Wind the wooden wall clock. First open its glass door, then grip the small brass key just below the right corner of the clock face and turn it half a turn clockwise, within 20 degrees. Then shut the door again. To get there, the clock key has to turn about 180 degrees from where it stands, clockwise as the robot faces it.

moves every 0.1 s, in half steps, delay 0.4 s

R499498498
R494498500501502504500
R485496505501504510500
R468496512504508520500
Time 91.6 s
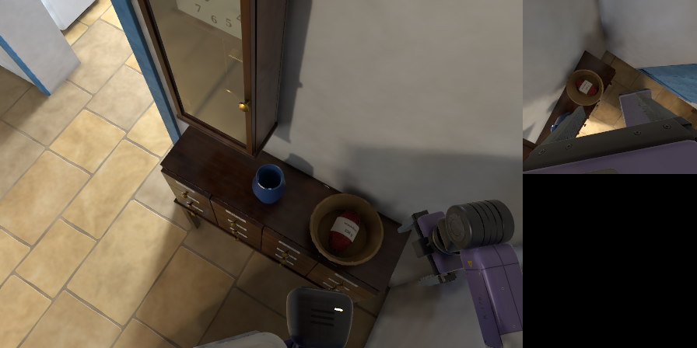C568 R589717288500600500526500403110e594664204

R450496521505514532500
R434492530505520544500
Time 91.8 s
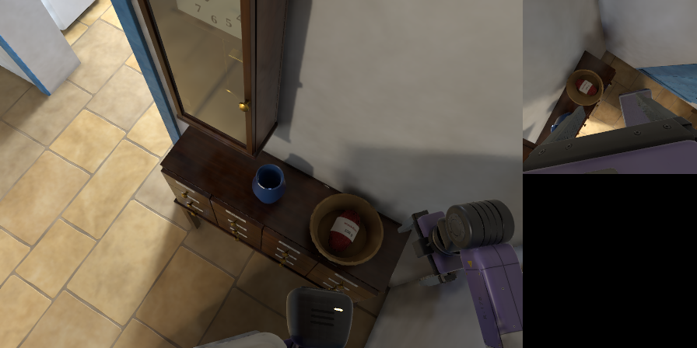C568 R589717288499600500525501403110e594664204

R420490541506524555500
R414488549505526559500
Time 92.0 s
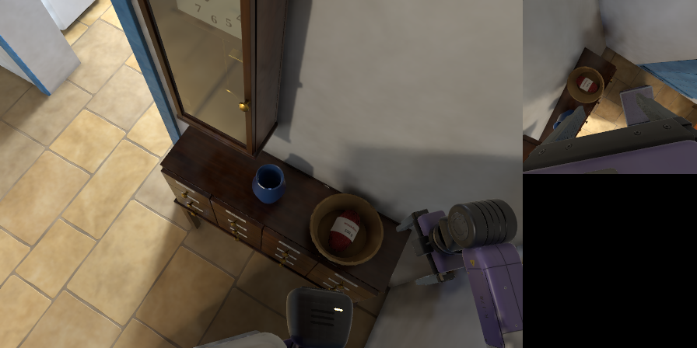C568 R586717290492600501522503403110e594666205

R412484554505528563500
R414482553505528563500
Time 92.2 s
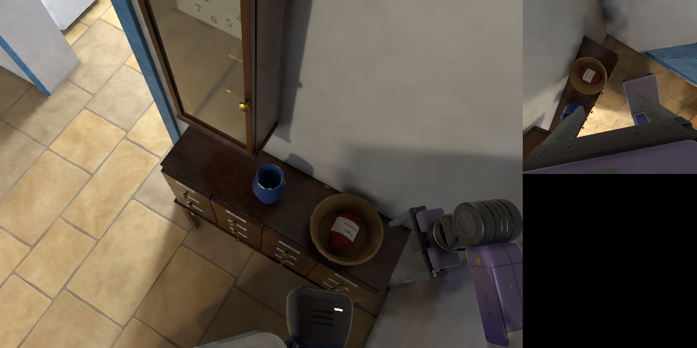C568 R579717293476597504514508401110e595670207

R418480554503528564495
R421478555503528564500
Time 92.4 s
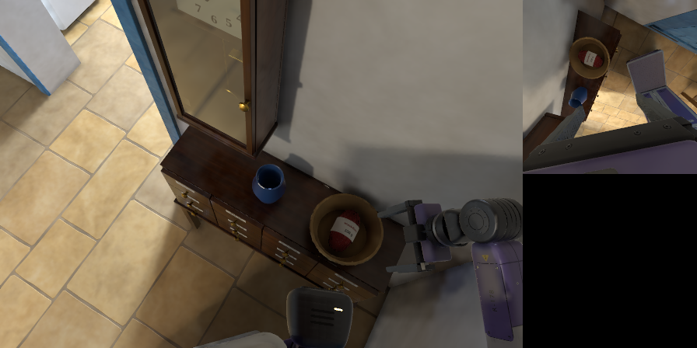C568 R569716299456589510502512401110e596676210

R424476554503528564488
R428472551503528564500e500598492
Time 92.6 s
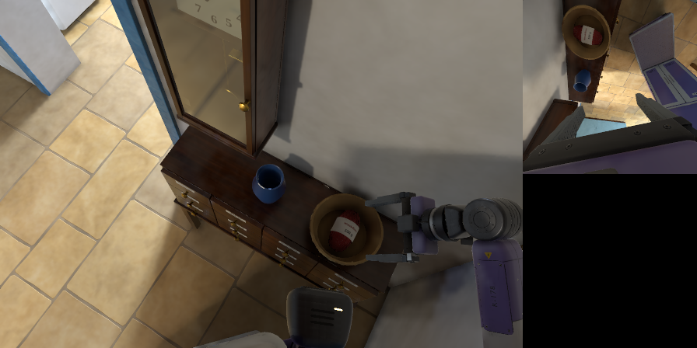C568 R560714305437576517488512401110e597685211

R432470550505528563491e496598487
R436470551503530564500
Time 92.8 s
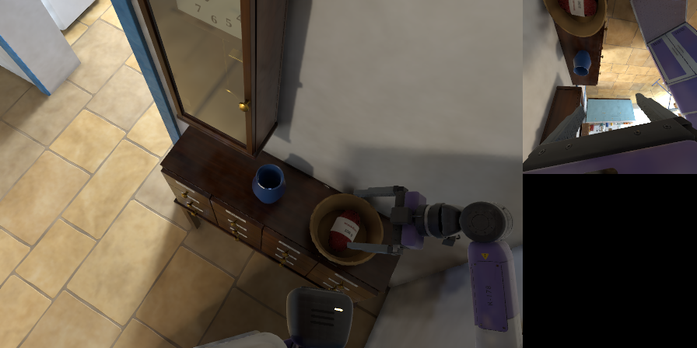C568 R551712311423559524475508403105e598694213

R440470550501530565490
R442470549502530562500
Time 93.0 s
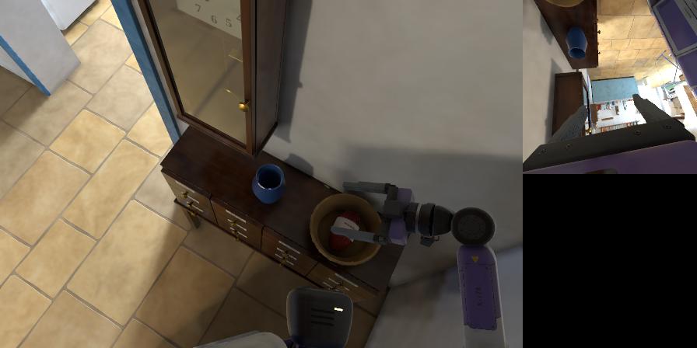C568 R545710316416545531467503406098e598699213

R444474548500530563490
R443476547498532563500
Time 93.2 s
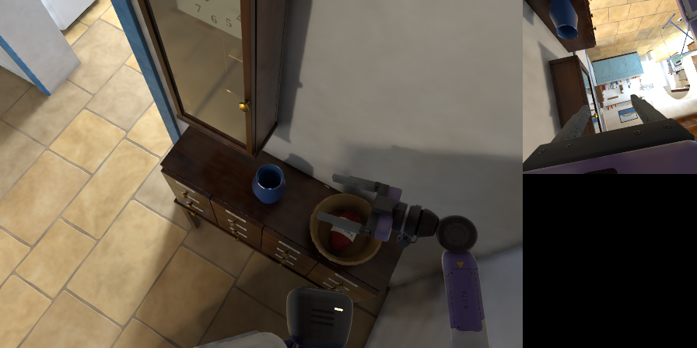C568 R537706323412518543455492411089e597715211

R443478547496532562491
R445478546493534561500
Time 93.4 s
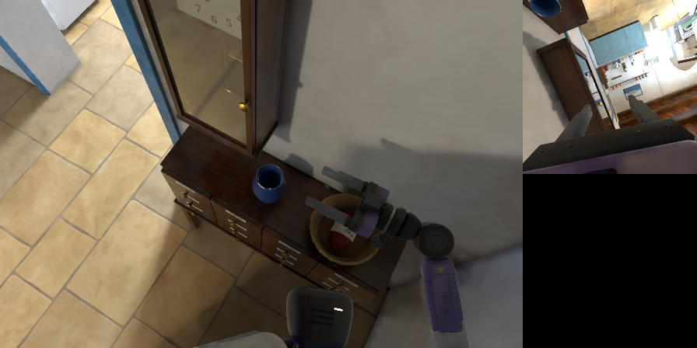C568 R530703329415498553449480416079e594727211

R448476543491534559494
R450474536488534558500
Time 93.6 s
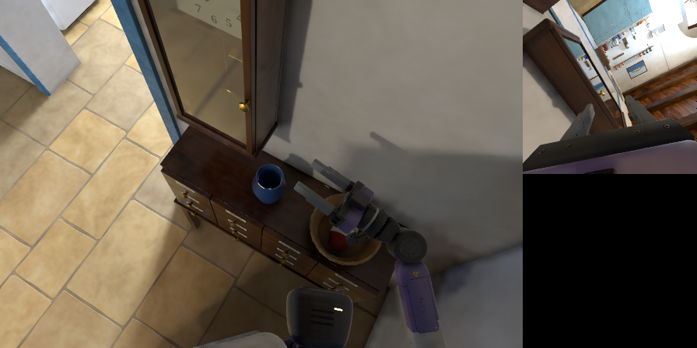C568 R524701334424479562446466423069e589739211

R451476532482536558500
R452478527475536556500e429532568
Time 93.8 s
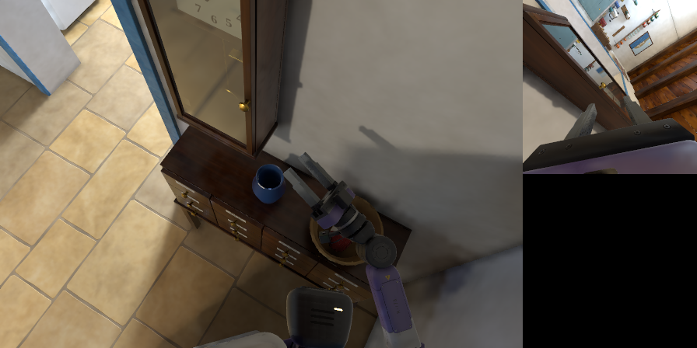C568 R519699340439465571447452431060e582749213

R452482521470534553500e423518584
R454490514466530548500
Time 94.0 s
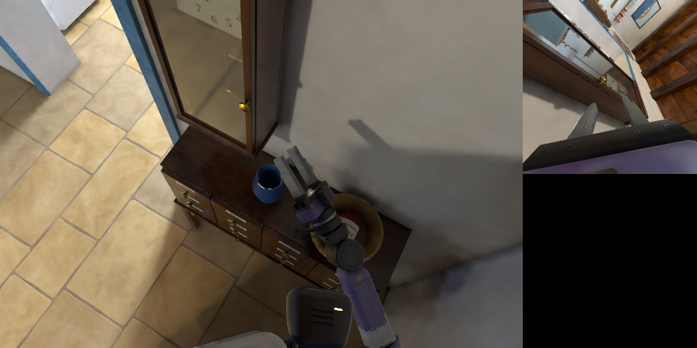C568 R514697344457457579451437440054e574757217

R457494509465526544497
R461494503467520537500
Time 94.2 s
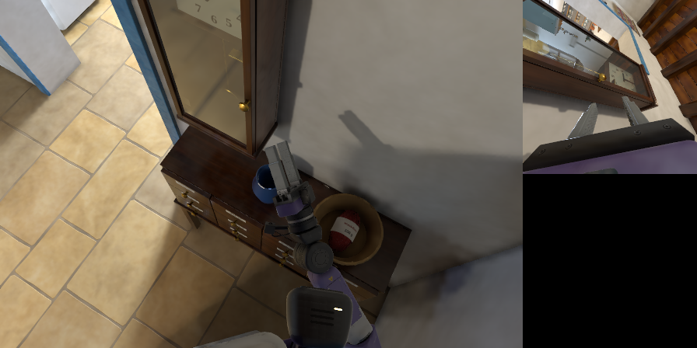C568 R509694348477458588459422452054e567760225

R468494499470516532500
R476494497475512527500
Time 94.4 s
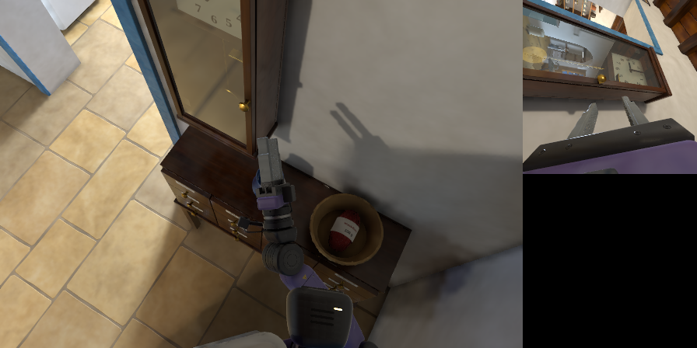C568 R504694350494467594470410467054e559760234

R480494496479510521500
R488492495486506515500
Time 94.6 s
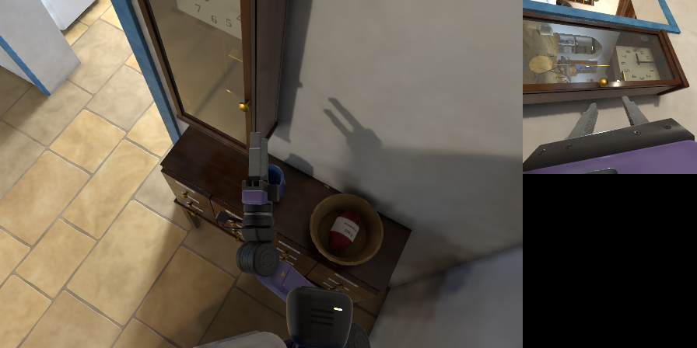C568 R500694351505480598482403481051e552758244

R493492496490504509500
R497494497
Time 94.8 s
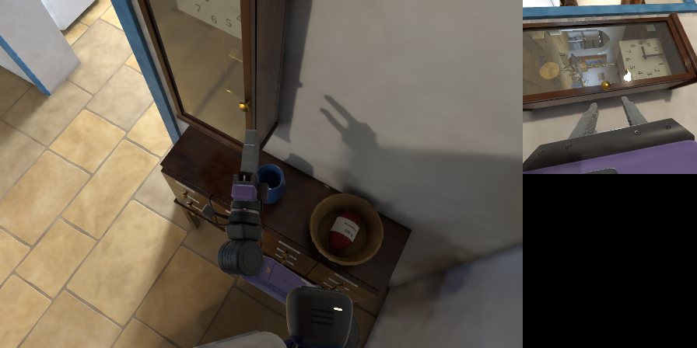C568 R497694351511491599492401491051e546754251

hold
R499496498500500500500
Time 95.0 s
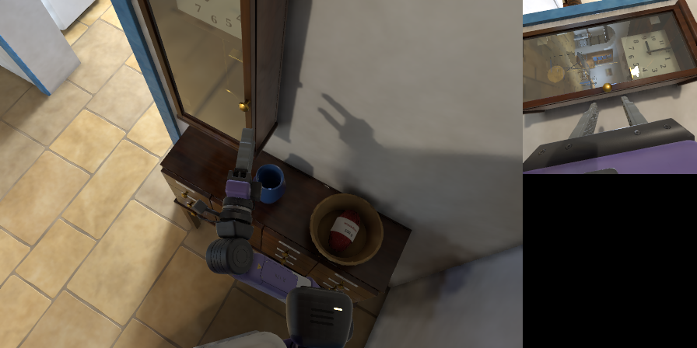C568 R495694351514497599498400498051e543752255

hold
hold
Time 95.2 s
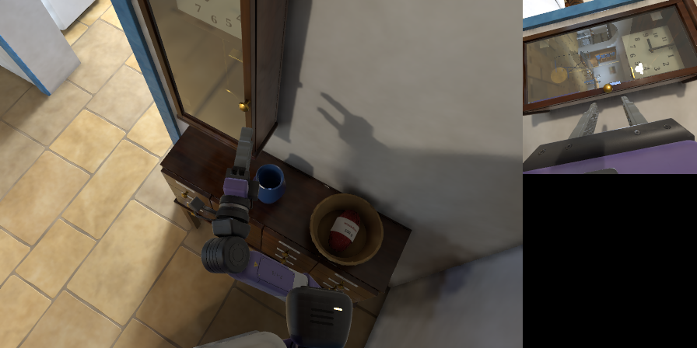C568 R495693351515500599500400500051e542750256

hold
hold
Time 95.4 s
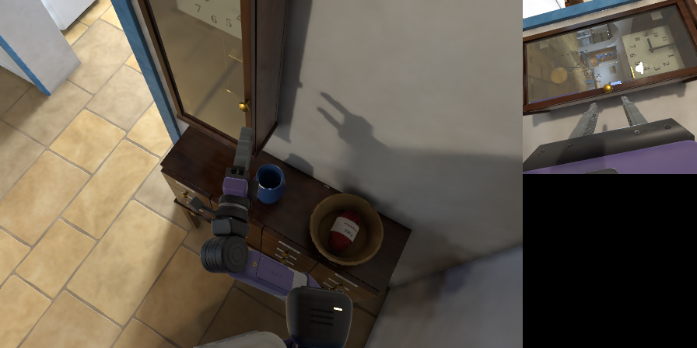C568 R495693351515500599500400500051e542750257

R501496496
R500494494
R500494494
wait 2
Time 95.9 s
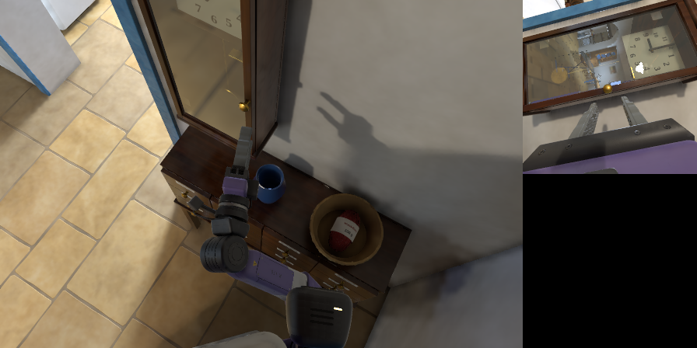C568 R495693351515500599500400500051e542750257

R497498505
R492498515500502500500
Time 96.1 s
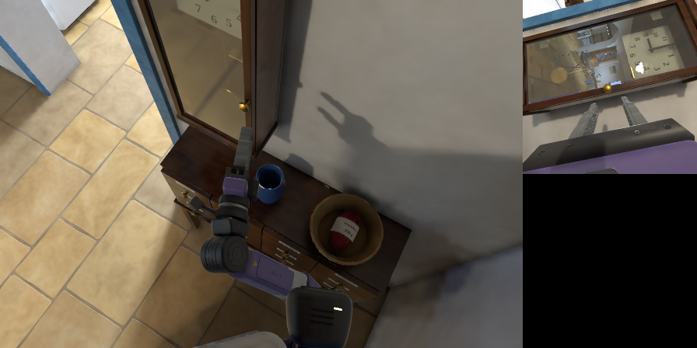C568 R495693351515500599500400500051e542750257

R489496533500504500500
R487496548500508500500
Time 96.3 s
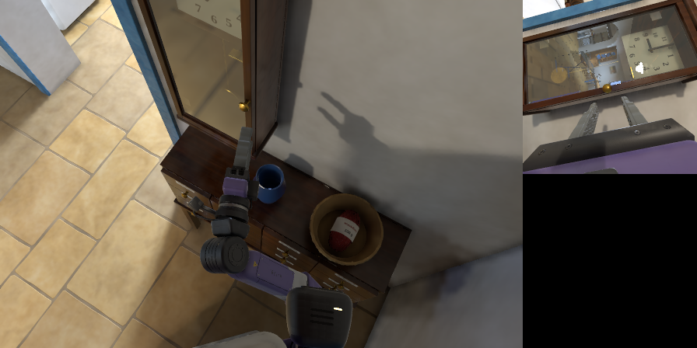C568 R495693351515500599500400500051e542750257

R489498553500508500500
R493498554500506500500
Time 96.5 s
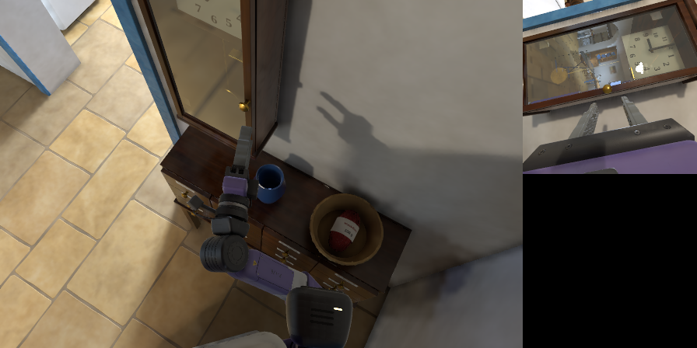C568 R494693353516500599500400500051e541749258

R501496546
R502496535
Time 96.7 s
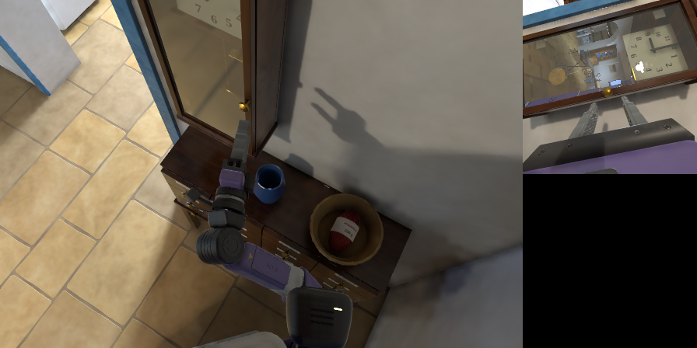C568 R493693358518500598500400500051e538747260

R504496522
R502496512
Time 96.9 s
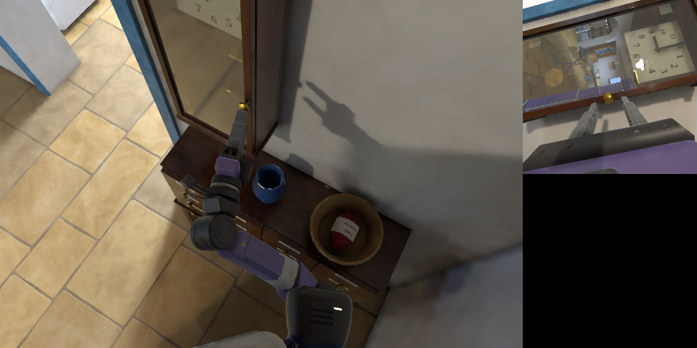C568 R492693365521500598500400500051e536744263

hold
hold
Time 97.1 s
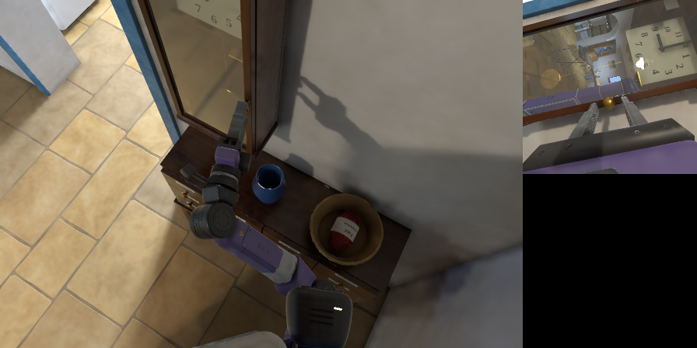C568 R493693369521500598500400500051e535743264

R499498498500500500460
R499498498500500500460
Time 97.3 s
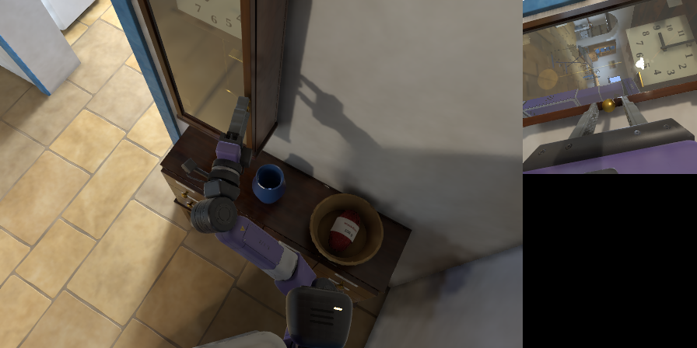C568 R493693371521500598500400500051e535742264

R499496496502500499460
R499492496502500499473
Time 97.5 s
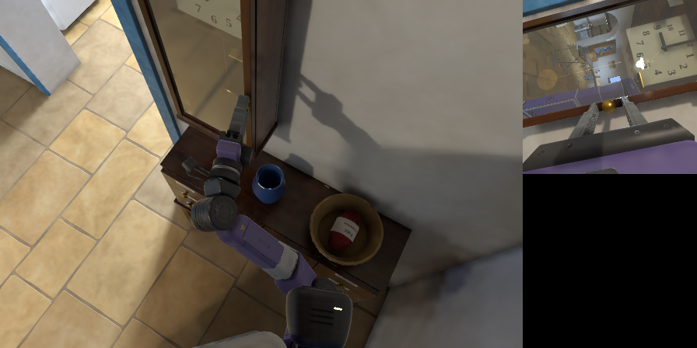C568 R493693371521500598500400500051e535742264

hold
hold
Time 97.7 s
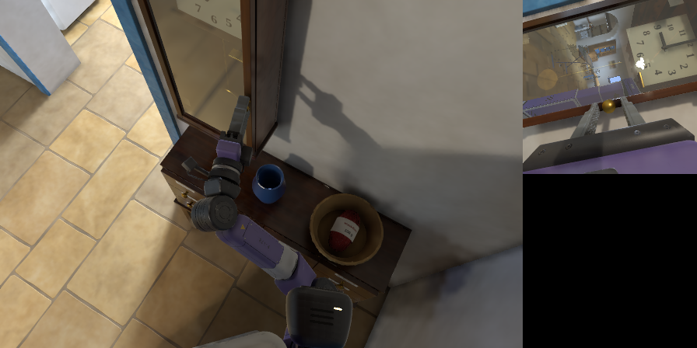C568 R493693371521500598500400501036e535742264

hold
hold
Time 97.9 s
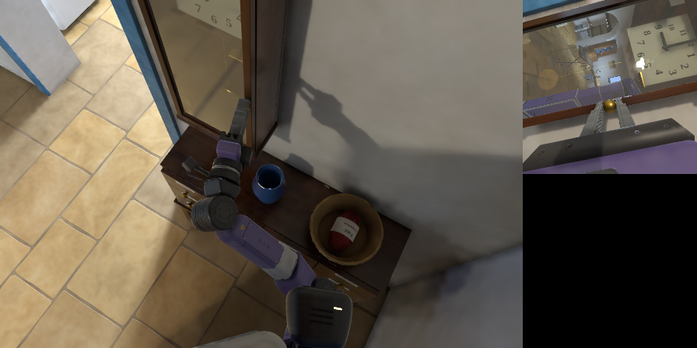C568 R493694371521501598500400501027e535743264

R499490496
R496488495
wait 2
R496488493
R492488488
R485488477
R476488468
R467488460
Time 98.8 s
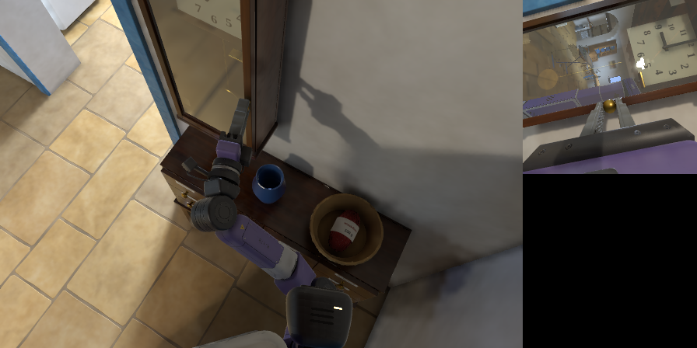C568 R493694371521501598500400501027e535743264

R461488455502500501500
R451488450
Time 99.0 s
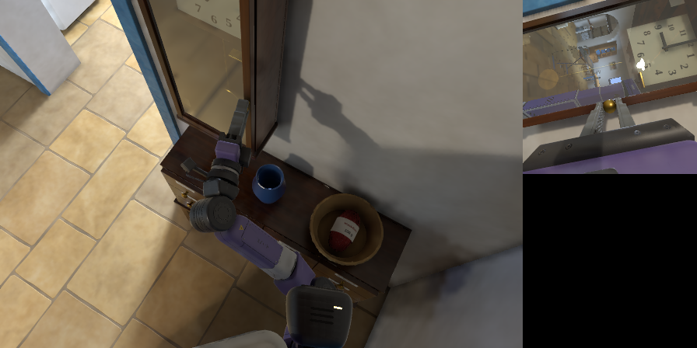C568 R492694370522501598500400501027e534743264

R442488447504500499500
R434488447504500499500
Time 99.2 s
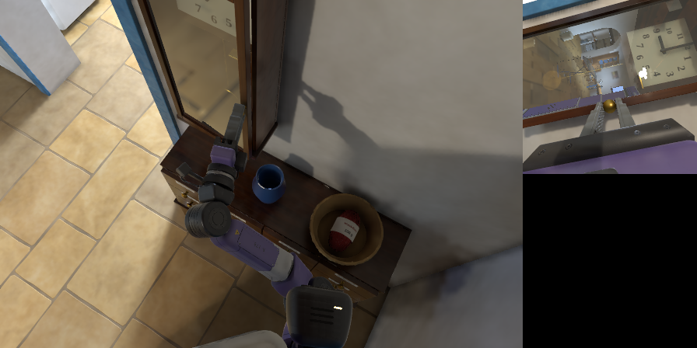C568 R489694366522501598500400501027e533743265

R429488451504502499500
R426488456502502499500e451484519
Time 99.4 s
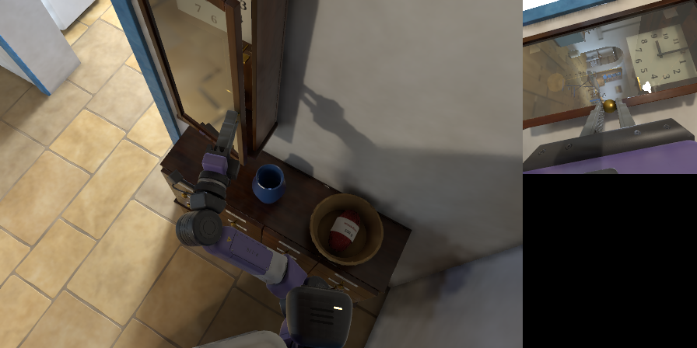C568 R484694361523501597500400501027e530744265

R423488459502502499500
R421488466
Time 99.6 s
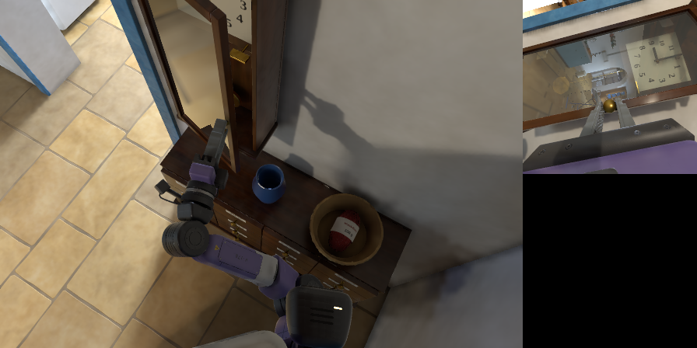C568 R479694356523501597500400501027e527744266

R418488471504502499500
R416488477504502499500
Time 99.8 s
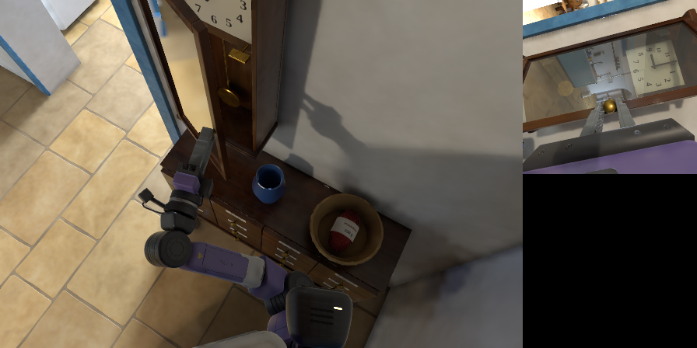C568 R469694350525501597500400501027e519743268

R413488482504502499500
R413488489504502499500
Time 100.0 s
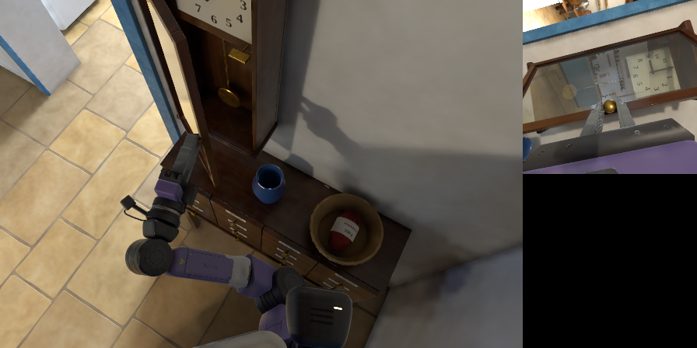C568 R461694346526501596500400501027e512741270

R415488494502502501500e414490493
R415488501502502499500e415490488
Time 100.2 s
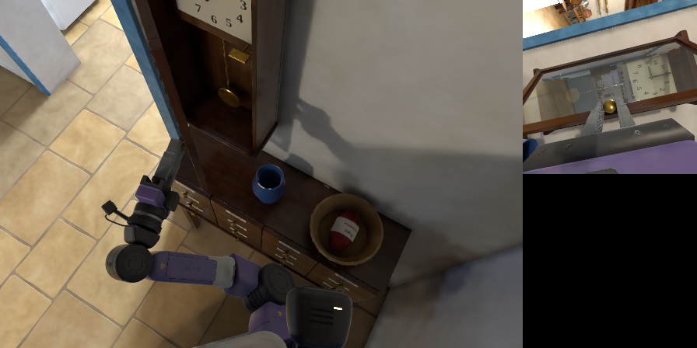C568 R452694344528501596500400501027e504739271

R416488505
R418488512504500499500
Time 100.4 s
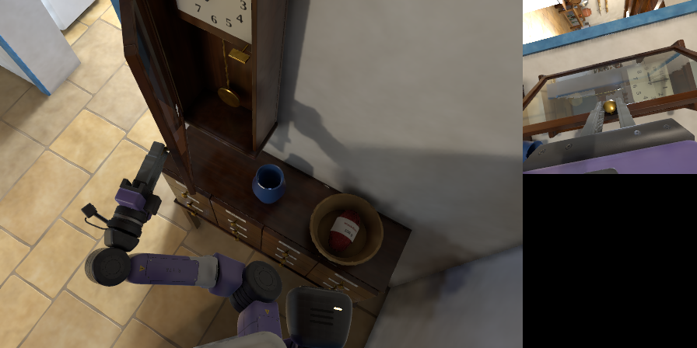C568 R443694342529501596500400501027e496736272

R419488516504500499500
R431488519
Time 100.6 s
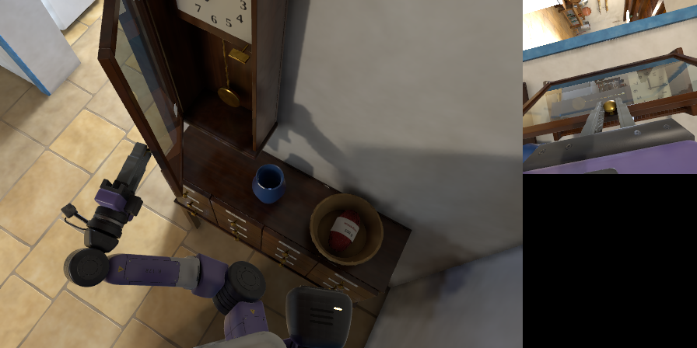C568 R433694342530502595500400502027e485735270

R444488517
R464488511
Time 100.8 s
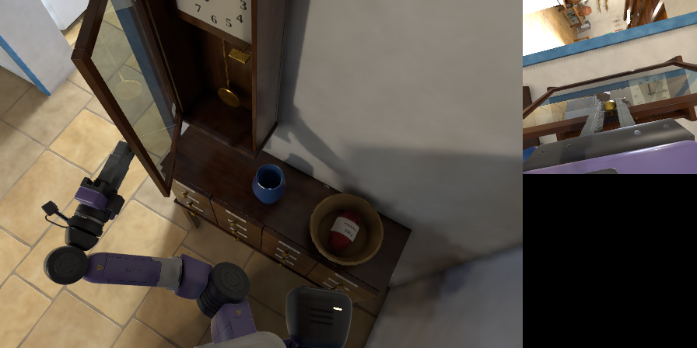C568 R424694344531502595500400502027e477732269

R477488507504500499525
R490488501
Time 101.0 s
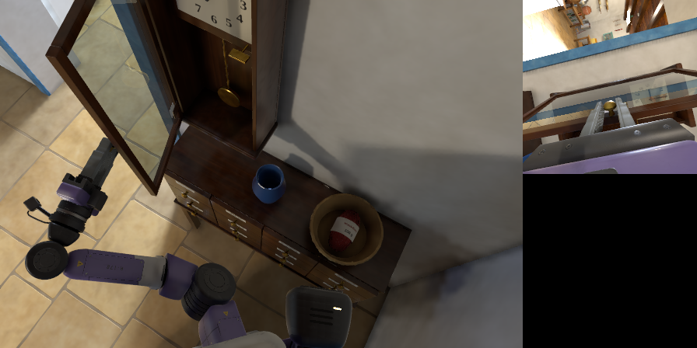C568 R416694346532502595500400502027e470728268

hold
R499496498502498499500
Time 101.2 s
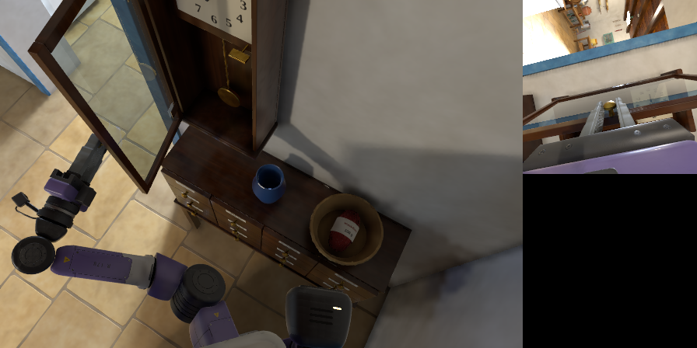C568 R411694348532502595500400502027e466726267

hold
hold
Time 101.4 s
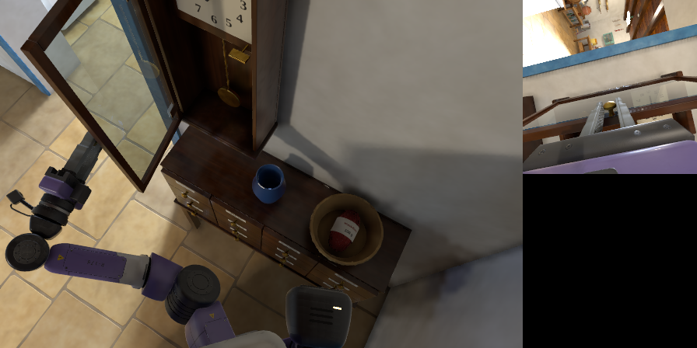C568 R410693349533501595500400501033e465725267

hold
hold
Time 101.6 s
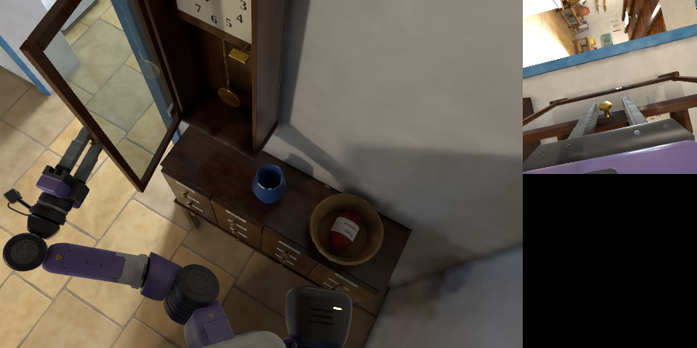C568 R410692348532500595500400500052e465725267

R501498496
hold
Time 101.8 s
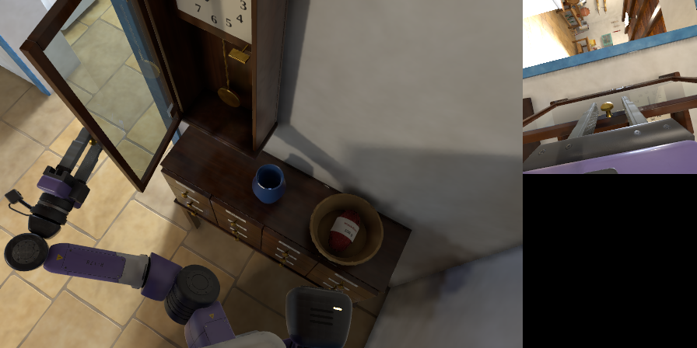C568 R410692349532500595500400500052e465725267

hold
hold
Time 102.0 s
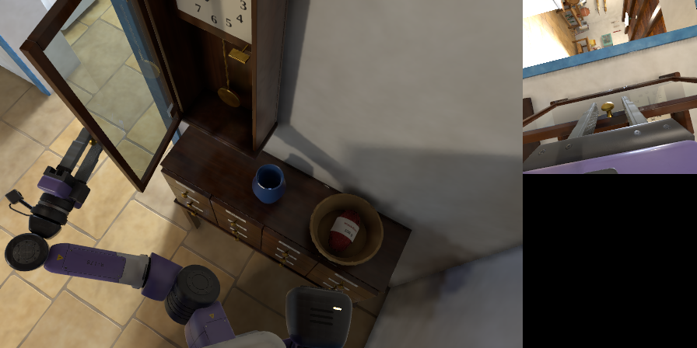C568 R410693349532500595500400500052e465725267

hold
R501498498
R502502499
hold
R501498498
hold
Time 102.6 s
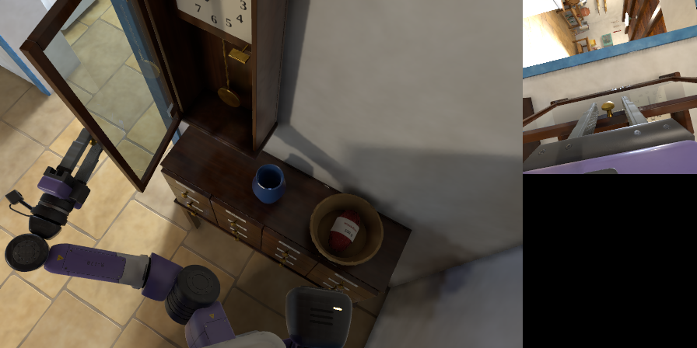C568 R410693348532500595500400500052e465725267

hold
R497496490
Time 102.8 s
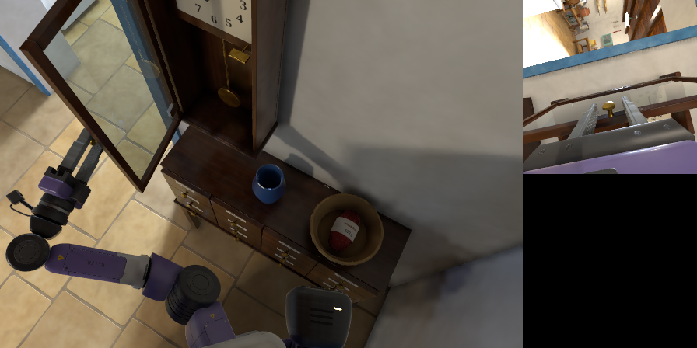C568 R410693349532500595500400500052e465725267

R494496481
R490496466500498500500
R487496452500496500500
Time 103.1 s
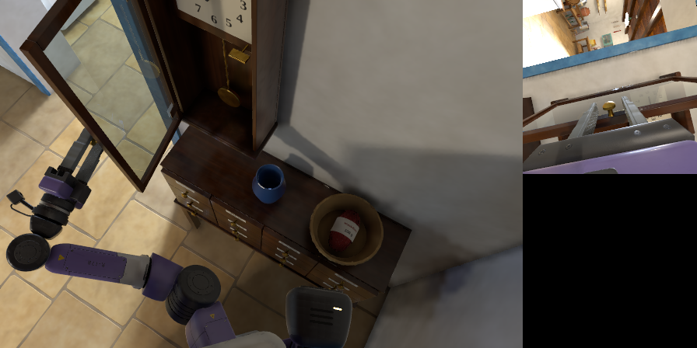C568 R410693349532500595500400500052e465725267

R494490439500490500500
R507486433500482500500e529538500
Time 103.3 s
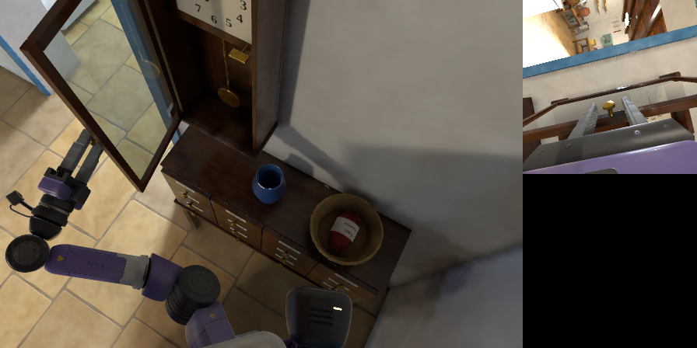C568 R410693348532500595500400500052e465725267

R530478441500474500500e552558499
R553470455500470500500
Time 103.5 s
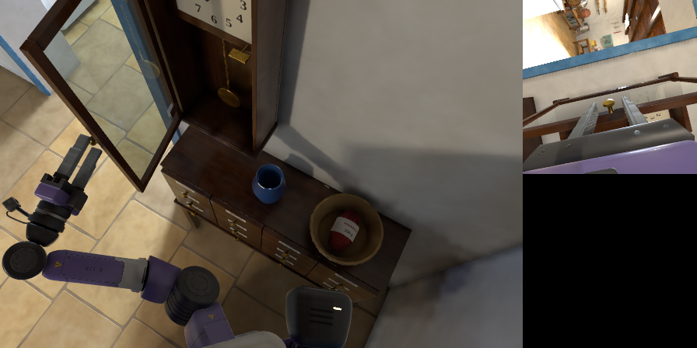C568 R408693342530500595500400500052e465727266

R575462479502476501500
R586458501502488499500
